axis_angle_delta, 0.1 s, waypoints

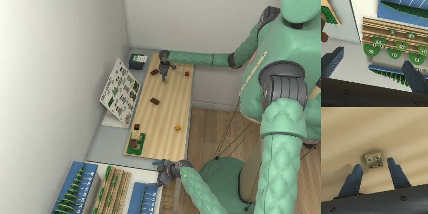R 659 -469 819, 0 0 -100, 11 99 0, 48. L 534 393 950, 77 0 -64, 0 100 0, 110. Base. Camera 358 891 2112, 16 -62 -77, -97 -23 -1

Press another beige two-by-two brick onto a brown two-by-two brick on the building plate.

right position: -0.1 0.0 -2.7; rotation: -0.93 -0.35 -0.09 0.1
left position: 0.0 0.0 0.0; rotation: 0.21 -0.95 0.21 0.6
base: 0.0 0.1 0.0
